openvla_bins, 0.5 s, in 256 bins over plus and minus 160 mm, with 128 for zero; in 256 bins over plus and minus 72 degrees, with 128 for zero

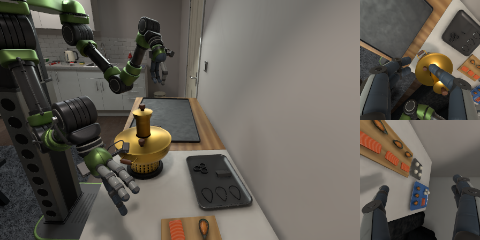R -124 183 394, 65 69 -32, 31 -62 -72, 126, tips 0 -75 146, 12 74 147, -12 74 147. L -93 -182 812, 2 92 40, 56 32 -76, 36, tips 0 27 145, 12 -26 146, -12 -26 146. Camera 547, 4 -91 -42

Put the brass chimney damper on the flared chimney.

128 128 128 128 128 128 255 128 128 128 128 128 128 128 128 128 128 132 130 130 126 131 72 128 128 128 128 128 128 128 128 128
